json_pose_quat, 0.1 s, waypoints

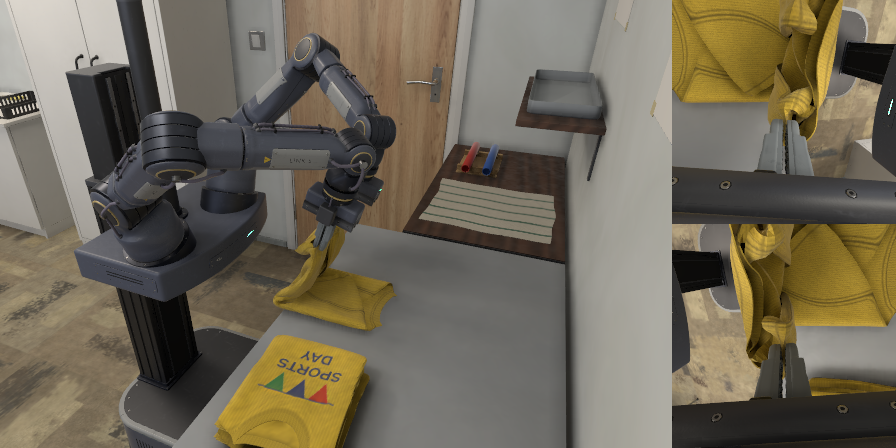R 463 -93 185, -32 0 -95, 95 0 -32, 3. L 463 29 185, -31 0 -95, -95 0 31, 3. Base. Camera 825 -853 693, -35 80 -48, 92 39 -1
{"right": {"position": [0.463, -0.093, 0.185], "rotation": [0.114, -0.698, -0.698, 0.113], "gripper": 0.003}, "left": {"position": [0.463, 0.029, 0.185], "rotation": [0.112, 0.698, -0.699, -0.111], "gripper": 0.003}, "base": [0.000, 0.000, 0.000]}

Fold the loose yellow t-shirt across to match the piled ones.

{"right": {"position": [0.480, -0.094, 0.170], "rotation": [0.126, -0.696, -0.696, 0.124], "gripper": 0.005}, "left": {"position": [0.480, 0.029, 0.170], "rotation": [0.125, 0.696, -0.696, -0.124], "gripper": 0.005}}
